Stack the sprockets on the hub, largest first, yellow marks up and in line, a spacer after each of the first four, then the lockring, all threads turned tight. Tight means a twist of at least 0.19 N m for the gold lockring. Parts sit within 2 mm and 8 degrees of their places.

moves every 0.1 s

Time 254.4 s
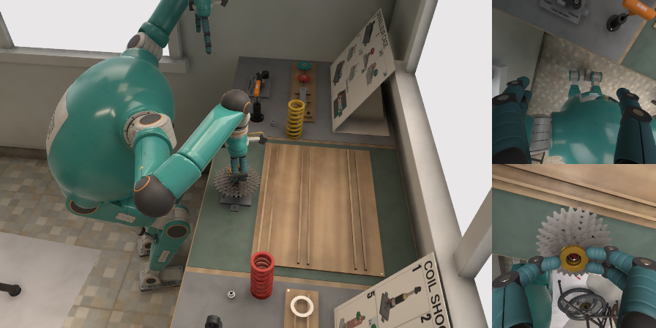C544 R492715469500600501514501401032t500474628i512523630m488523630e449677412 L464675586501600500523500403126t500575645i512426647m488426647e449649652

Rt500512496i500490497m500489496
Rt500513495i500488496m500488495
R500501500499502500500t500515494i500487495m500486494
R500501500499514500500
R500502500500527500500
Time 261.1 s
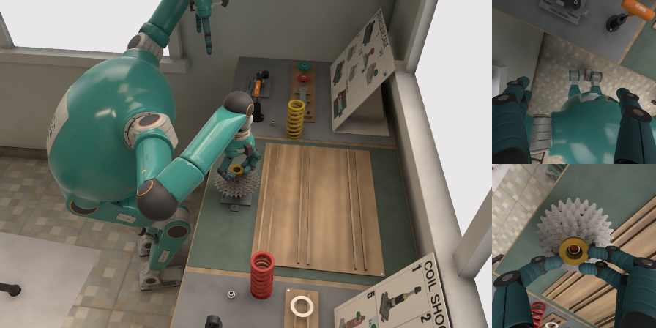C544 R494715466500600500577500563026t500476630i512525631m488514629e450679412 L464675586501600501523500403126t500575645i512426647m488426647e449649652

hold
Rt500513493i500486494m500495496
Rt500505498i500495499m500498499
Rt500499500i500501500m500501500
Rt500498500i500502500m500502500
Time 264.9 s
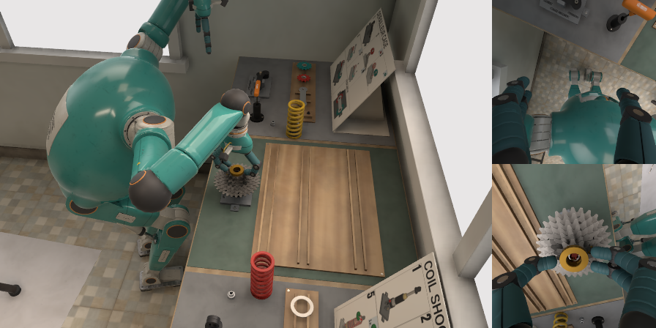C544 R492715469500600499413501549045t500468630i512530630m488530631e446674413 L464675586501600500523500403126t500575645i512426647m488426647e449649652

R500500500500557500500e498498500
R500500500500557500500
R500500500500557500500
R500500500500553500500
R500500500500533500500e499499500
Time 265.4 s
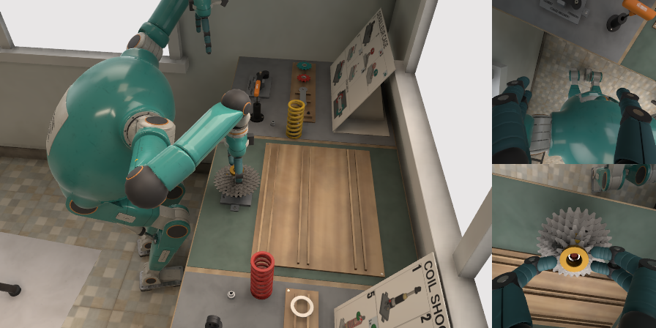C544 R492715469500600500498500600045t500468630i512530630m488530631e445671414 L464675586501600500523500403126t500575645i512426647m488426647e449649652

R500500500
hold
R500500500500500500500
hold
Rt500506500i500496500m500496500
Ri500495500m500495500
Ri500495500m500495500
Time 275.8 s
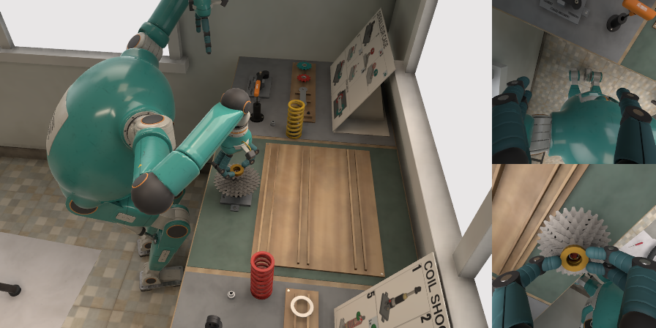C544 R492714469500600500423500436032t500475629i512523630m488524629e448676413 L464675586501600500523500403126t500575645i512426647m488426647e449649652

R500500500500444500500e503505499
R500500500500444501500
R500500500500444501500
R500500500500444500500
R500500500500444500500
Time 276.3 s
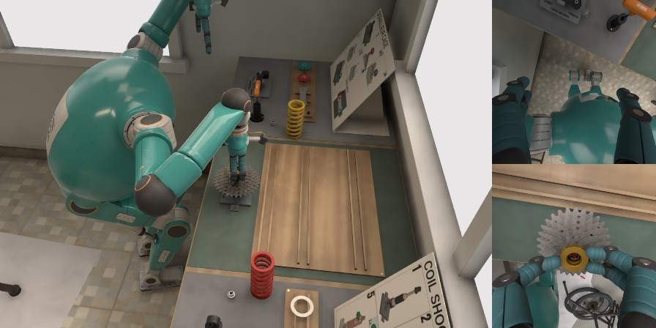C544 R492714469500600500517500401032t500474629i512523631m488524629e449677413 L464675586501600500523500403126t500575645i512426647m488426647e449649652

R500500500500444500500e503504499
R500499500501445501500
R500499500501445501500
R500500500500444500500
R500500500500444500500
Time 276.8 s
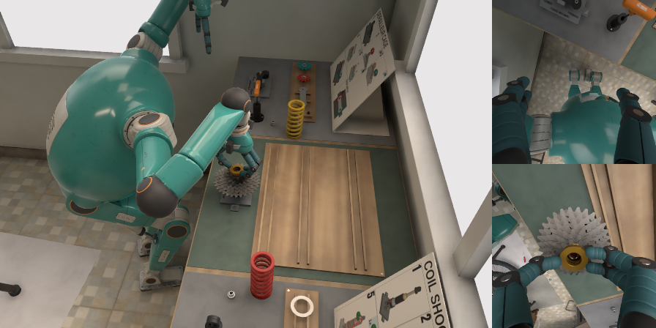C544 R492714469500600500593500464032t500474629i512523631m488523629e450678412 L464675586501600500523500403126t500575645i512426647m488426647e449649652

R500500500500444500500e503504500
R500500500500444501500
R500499500500444501500
R500499500500448500500
R500500500501467500500
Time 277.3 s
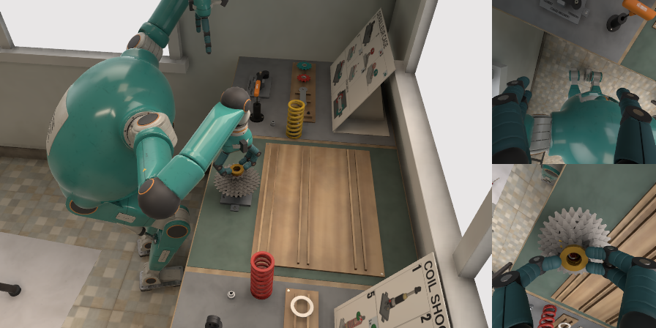C544 R492713469500600500582500558032t500474629i512523631m488523629e451679412 L464675586501600500523500403126t500575645i512426647m488426647e449649652

hold
hold
hold
R500498500499500500500
R500495500
R500493500500500500500
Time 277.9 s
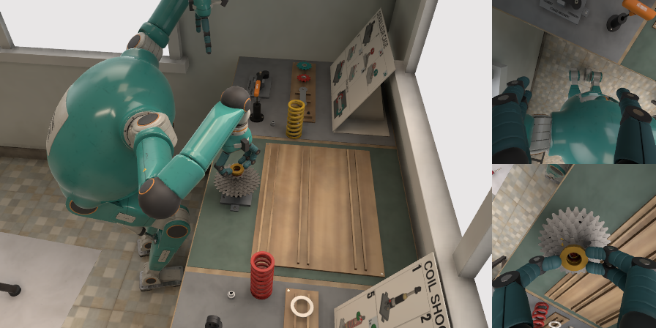C544 R492713469500600499579500561032t500474629i512523631m488523629e451679412 L464675586501600500523500403126t500575645i512426647m488426647e449649652

R500492500
R500493500
hold
R500498500
hold
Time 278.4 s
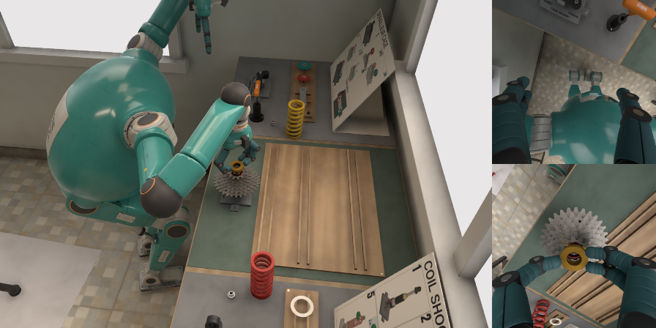C544 R492710469500600500579500561032t500474630i512523630m488523629e452679413 L464675586501600500523500403126t500575645i512426647m488426647e449649652

hold
hold
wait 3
R501500507500503500500
R503501517500506500500
R505504531500511500500
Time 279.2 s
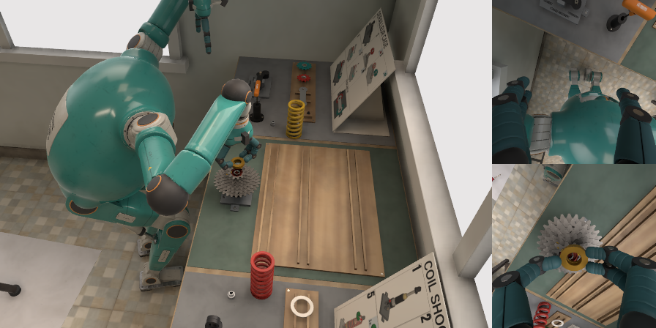C544 R493710474500600500583500556032t500474630i512523631m488523629e455678414 L464675586501600500523500403126t500575645i512426647m488426647e449649652

R505508542500516500500
R505517546500519500500
R506526545500521500500
R505536539501521499500e533497521
R504541532501519499500
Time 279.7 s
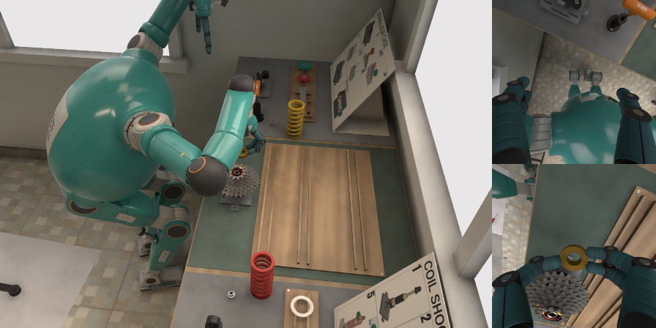C544 R496724497500600499597500523032t500474630i512523630m488523629e477675425 L464675586501600500523500403126t500575645i512426647m488426647e449649652

R502537522501515499500
R501532514501510500500
R501522506
R500512501
R500506500
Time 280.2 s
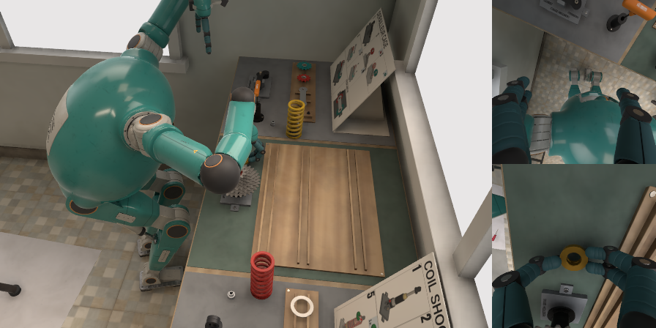C544 R497736502500600500599500511032t500474630i512523630m488523629e484677429 L464675586501600500523500403126t500575645i512426647m488426647e449649652

R500504500
hold
R500501500
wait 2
Rt500507497i500494498m500495498
Rt500501500i500499500m500499500
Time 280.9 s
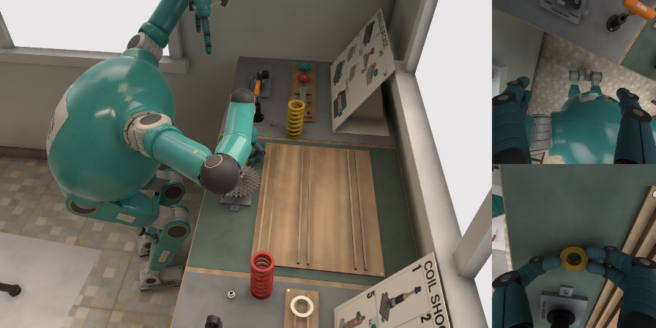C544 R497737502500600500599500511032t500474629i512523631m488523630e484677429 L464675586501600500523500403126t500575645i512426647m488426647e449649652

Rt500498500i500501500m500501500
Rt500497500i500503500m500503500
Rt500495500i500504500m500505500
Rt500492501i500509501m500508503
Rt500492503i500510504m500509505
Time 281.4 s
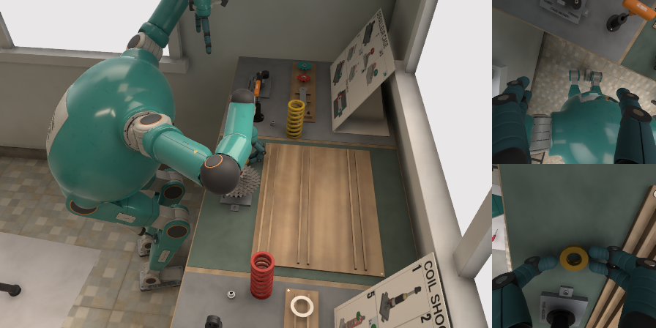C544 R497737502500600500599500511042t500469629i512528631m488528630e484677429 L464675586501600500523500403126t500575645i512426647m488426647e449649652

Rt500495503i500508504
hold
Rt500500501
R500496500500501500500m500501501
R500488499
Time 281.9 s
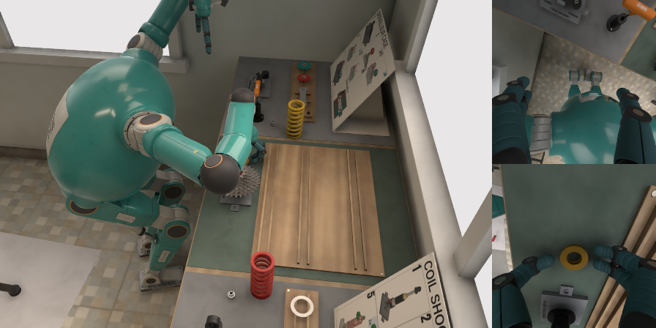C544 R497736502500600500599500510054t500464633i512535635m488535635e484677429 L464675586501600500523500403126t500575645i512426647m488426647e449649652

R500479495500510500500t500499501
R499471488499524500500
R498467482499537500500
R498466479499545500500
R497468475499548500500
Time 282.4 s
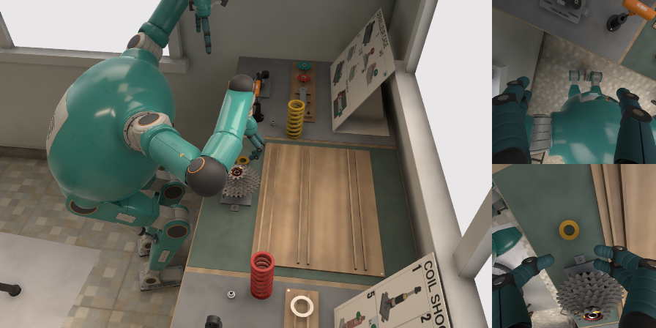C544 R496719494500600500588500453055t500464634i512535635m488536635e477675425 L464675586501600500523500403126t500575645i512426647m488426647e449649652

R496473472499549500500
R496480469499549499500
R496486466498549499500
R496492464498547500500
R495497466499542500500e470510486
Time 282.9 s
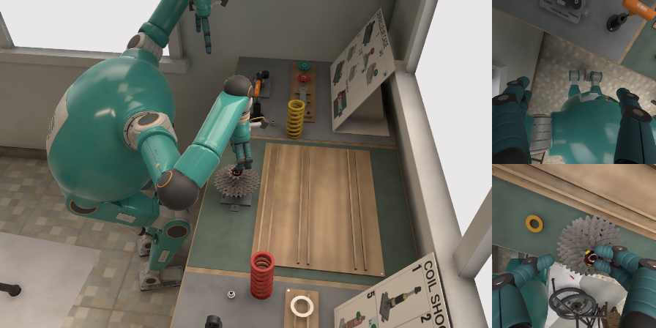C544 R493711476499600499519499402055t500464634i512535635m488536635e461676416 L464675586501600500523500403126t500575645i512426647m488426647e449649652

R496499473499532499500
R498500483499521499500
R499501490499512500500
R500500495500506500500
R500500498
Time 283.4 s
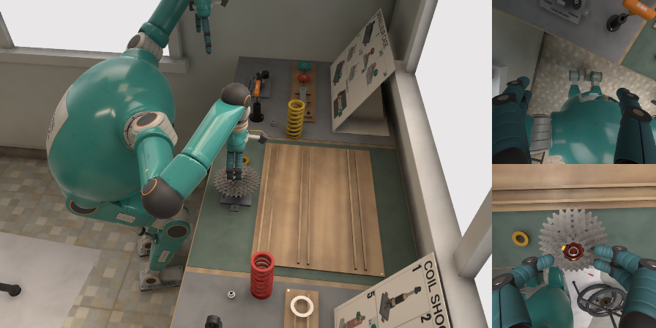C544 R492711469500600499489499401055t500464634i512535635m488536635e453679413 L464675586501600500523500403126t500575645i512426647m488426647e449649652

R500500499500501500500
hold
hold
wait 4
R500505500
R500509500
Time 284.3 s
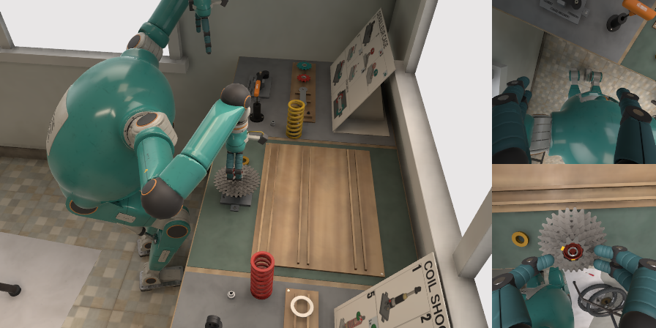C544 R492712468500600498489498401055t500464634i512535635m488536635e452679413 L464675586501600500523500403126t500575645i512426647m488426647e449649652

R500510500
R501508500
R501505500
R500503500
hold
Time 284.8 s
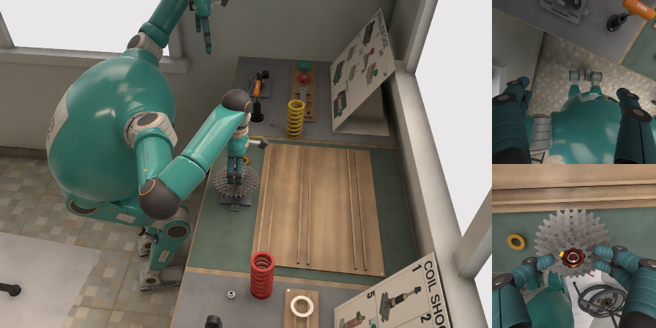C544 R492715468500600498489498401055t500464634i512535635m488536635e451680412 L464675586501600500523500403126t500575645i512426647m488426647e449649652

hold
hold
Rt500505496i500495496m500495496
Rm500495496
Ri500495496m500496496
Rt500497502i500496499m500496498
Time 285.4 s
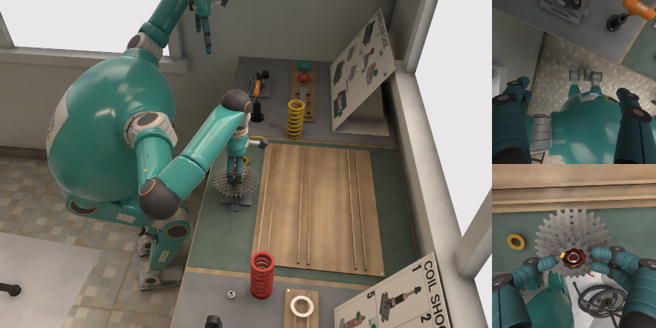C544 R492716469500600498489498401046t500467630i512530631m488530631e451680412 L464675586501600500523500403126t500575645i512426647m488426647e449649652

Rt500497503i500495500
Ri500495500m500495500
Ri500495500m500495500
Ri500495500m500495500
Ri500495500m500495500
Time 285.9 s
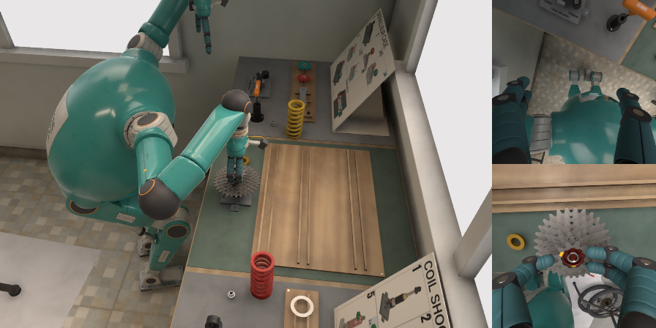C544 R492716468500600498489498401043t500464633i512524631m488525631e451680412 L464675586501600500523500403126t500575645i512426647m488426647e449649652

Ri500495500m500495500
Ri500495500m500495500
Ri500495500m500495500
Ri500495500m500495500
Ri500495500m500495500
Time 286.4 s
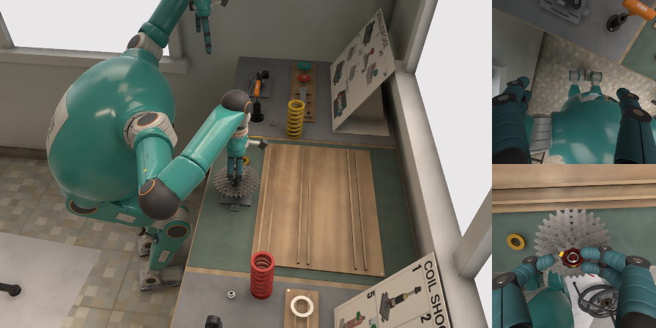C544 R492716468500600498489498401035t500464633i512516631m488517631e451680412 L464675586501600500523500403126t500575645i512426647m488426647e449649652

Ri500495500m500495500
Ri500495500m500495500
Ri500495500m500495500
Ri500495500m500495500
Ri500495500m500495500
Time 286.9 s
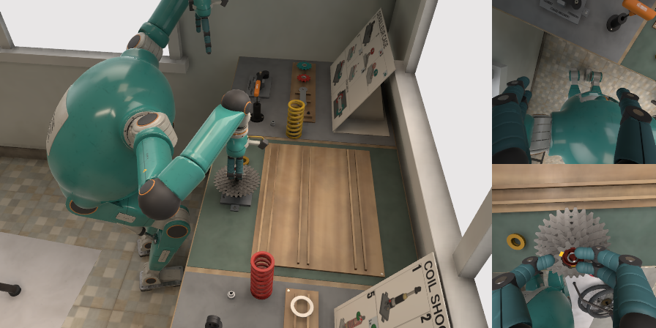C544 R492715468500600498489498401028t500464633i512509631m488510631e451680412 L464675586501600500523500403126t500575645i512426647m488426647e449649652

Ri500495500m500495500
Rt500502498i500499499m500499499
Rt500506496i500498498m500498498
Rt500510495i500496497m500496497
Rt500509496i500495497m500495497
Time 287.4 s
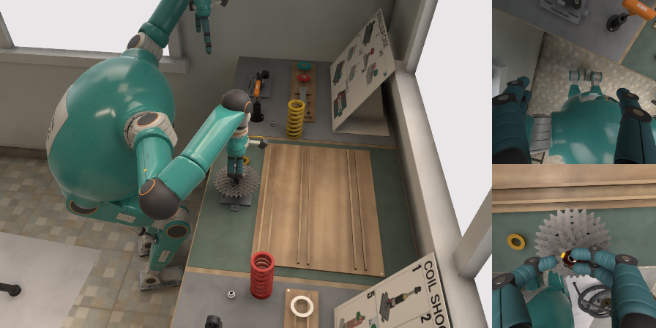C544 R492715469500600498489498401018t500469630i512504629m488504628e451680412 L464675586501600500523500403126t500575645i512426647m488426647e449649652

hold
Rm500498499
R500499500500499500500t500507498i500493500m500493500
R500495500500495500500t500505499i500499501m500498501
R500494500500484500500t500505499
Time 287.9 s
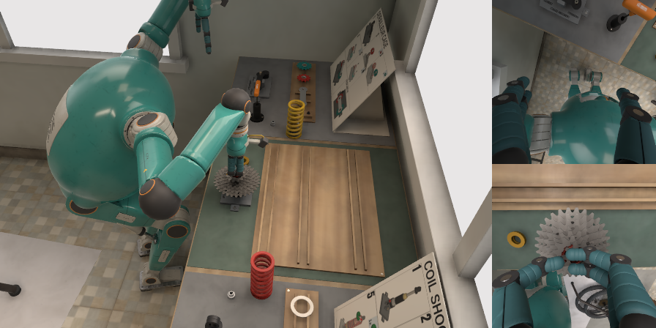C544 R492714468500600498495498400003t500479627i512498628m488499628e451680412 L464675586501600500523500403126t500575645i512426647m488426647e449649652

R500497501500468501500t500505500i500501500
R500499501501456501500m500499500
R500500500501460501500t500507503i500505503m500504503
R500500500500480500500t500507503
R500500500500495500500t500506502m500504502
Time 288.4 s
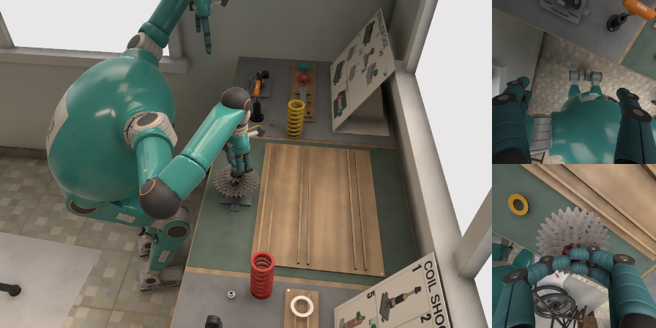C544 R492714469500600499548499412000t500488630i512503630m488503631e451679412 L464675586501600500523500403126t500575645i512426647m488426647e449649652

Rt500506500
Rt500506500
R500499500500500500500t500497500i500508500m500509500
R500497500t500486501i500517500m500517500
R500495500t500479500i500520500m500519500
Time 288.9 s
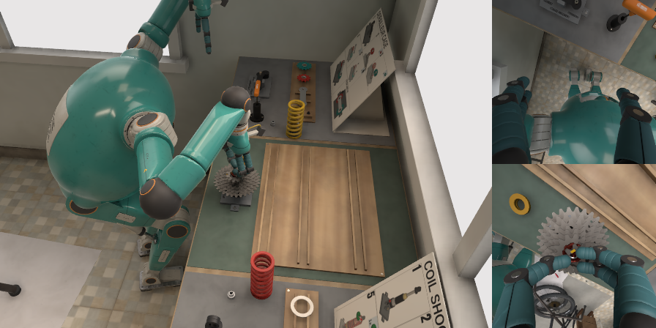C544 R492713469500600499548499412014t500483630i512514631m488514631e452679412 L464675586501600500523500403126t500575645i512426647m488426647e449649652

R500494500501500500500t500477504i500525505m500524505
R500494500t500484504
Ri500511503
hold
Rm500502500
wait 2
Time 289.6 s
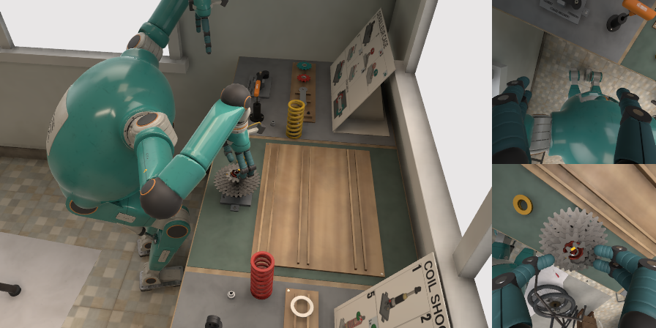C544 R492711469500600500548500412054t500464635i512535635m488535636e452679413 L464675586501600500523500403126t500575645i512426647m488426647e449649652

R500500499502506500500t500500499i500498498m500499498
R499501497504513499500t500502499i500499500m500499500
R499502494506523499500t500505498i500497500m500497500
R498503493508530500500t500501500i500499500m500499500
R498503493508529500500t500503499i500497499m500497499
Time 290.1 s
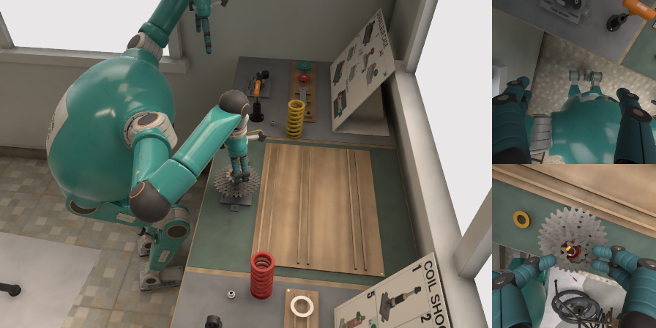C544 R492712467502600508519508402049t500467633i512533635m488533635e444681411 L464675586501600500523500403126t500575645i512426647m488426647e449649652

R499503495507522500500t500505499i500495498m500495498e482507497
R499505498504512501500t500506498i500495498m500495498
R500507500t500497499i500503499m500502499
R500508501500501500500
R500507502i500504500
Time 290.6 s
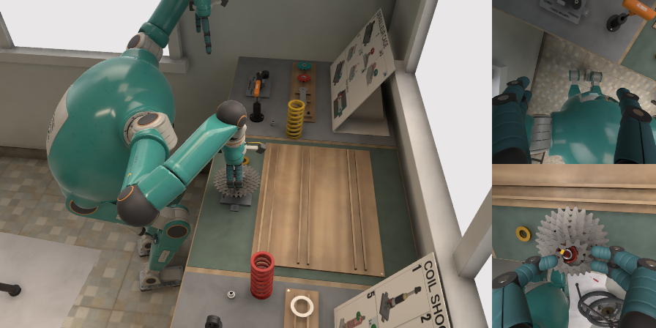C544 R492715466503599514497514401047t500468631i512532633m488531633e439683410 L464675586501600500523500403126t500575645i512426647m488426647e449649652

R500505501
R501503500t500499500
R500502500
hold
hold
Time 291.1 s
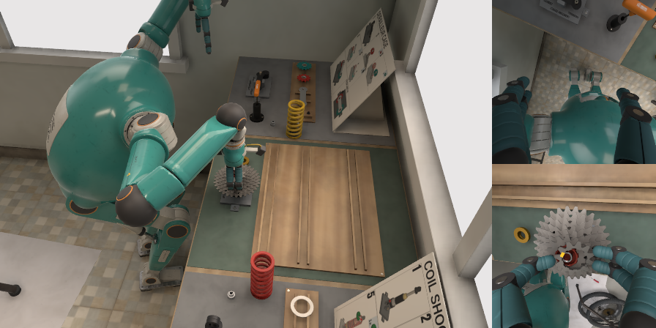C544 R492716466504599514497514401050t500466631i512533633m488533633e438683410 L464675586501600500523500403126t500575645i512426647m488426647e449649652

hold
Rt500505498i500495498m500496498
hold
Rt500500499
Rt500501500i500501500m500500501
Rt500504499i500498500m500498500
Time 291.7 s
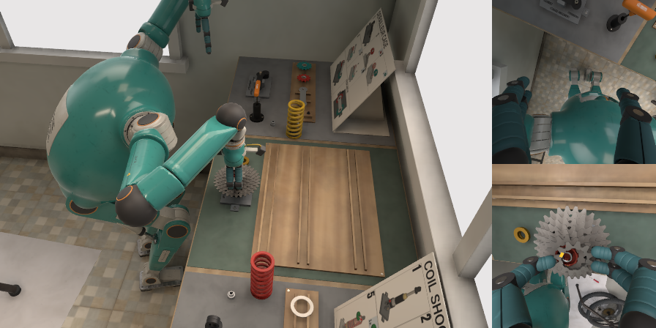C544 R492716466504599514497514401047t500467630i512531631m488531632e438683410 L464675586501600500523500403126t500575645i512426647m488426647e449649652

Rt500508498i500496499m500495499
Ri500494499
Ri500494498m500494498
Rt500508497i500492497m500492496
Rt500508497
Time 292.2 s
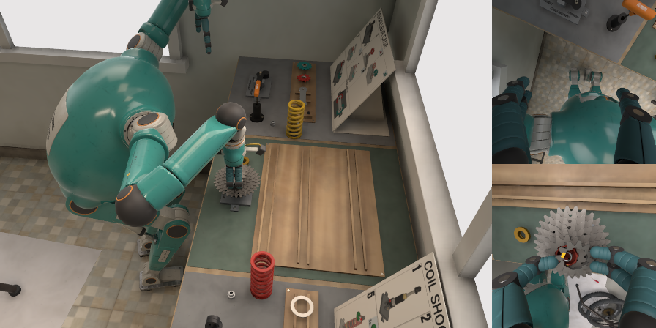C544 R492716466504599514497514401042t500470629i512529631m488529631e438683410 L464675586501600500523500403126t500575645i512426647m488426647e449649652

Rt500506498i500495498m500495498
R500499501t500504499i500496499m500496499
R500495500
R501493500500495499500
R501494501499486498500
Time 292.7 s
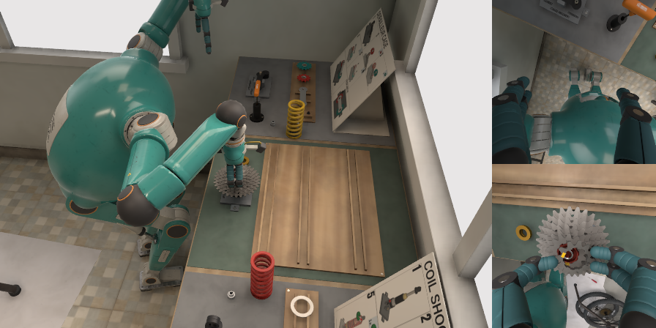C544 R492714466504599514503514401043t500470629i512530631m488530631e439682410 L464675586501600500523500403126t500575645i512426647m488426647e449649652

R501496502498475497500
R500499502497463495500
R500501502496456494500e508504500
R500501502496454495500
R501501502496453496500
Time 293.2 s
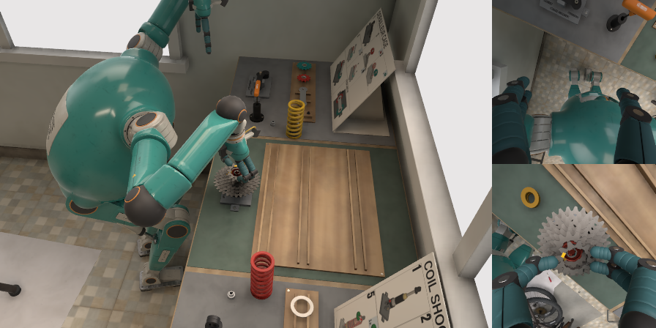C544 R492714467504599510570505428043t500470629i512530631m488530631e443683410 L464675586501600500523500403126t500575645i512426647m488426647e449649652

R500501502496453496500
R500501502496454496500e508502501
R500501502496454496500
R501501502496455497500
R500501502496458498500
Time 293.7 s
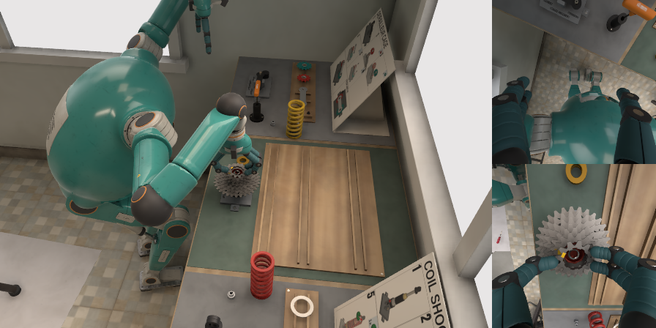C544 R492715468504600506600496505043t500470629i512530631m488530631e447683411 L464675586501600500523500403126t500575645i512426647m488426647e449649652

R500501502497467499500
R500500501498478499500
R500500500499487499500
R500500500499493499500
hold
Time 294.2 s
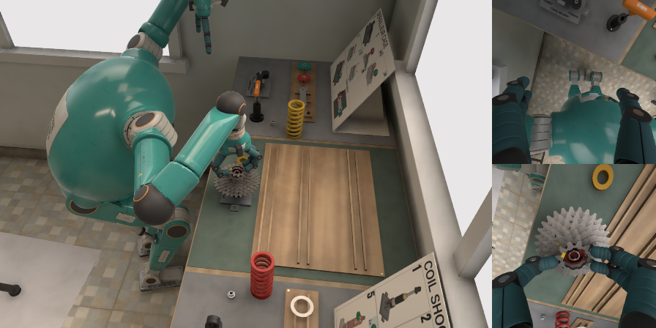C544 R492715469505600503593494536043t500470629i512530631m488530631e448683411 L464675586501600500523500403126t500575645i512426647m488426647e449649652

R500500500500499500500
hold
hold
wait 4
R500500500499500501500
R500501500499500502500
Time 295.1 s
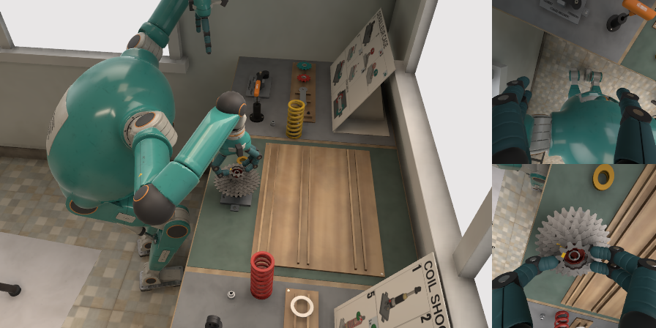C544 R492715469504600503593495537043t500470629i512530631m488530631e448682411 L464675586501600500523500403126t500575645i512426647m488426647e449649652

R501501500499500502500
R501502500
R500502500499500501500
R500503500
R500502501
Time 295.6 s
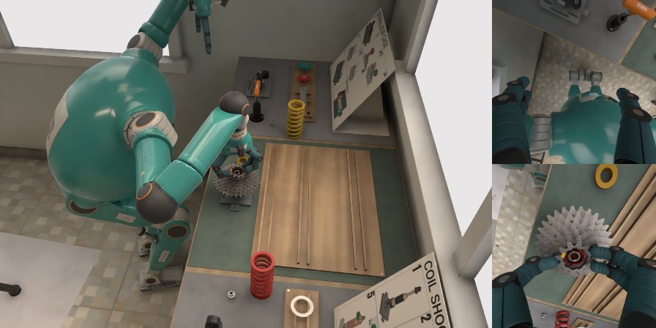C544 R492716469502600502593498537043t500470629i512530631m488530631e449682411 L464675586501600500523500403126t500575645i512426647m488426647e449649652

R499501501
R499501500
hold
R499500499
hold
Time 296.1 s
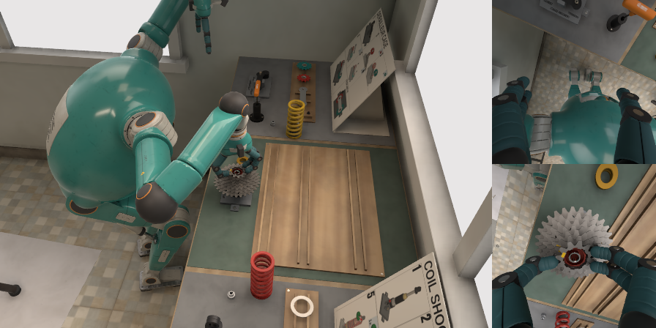C544 R492716469501600502593498537043t500470629i512530631m488530631e449682411 L464675586501600500523500403126t500575645i512426647m488426647e449649652

R498501499500501499500
hold
R499501499501499499500i500495498m500497499
R500501499501497498500
R500501499501498498500
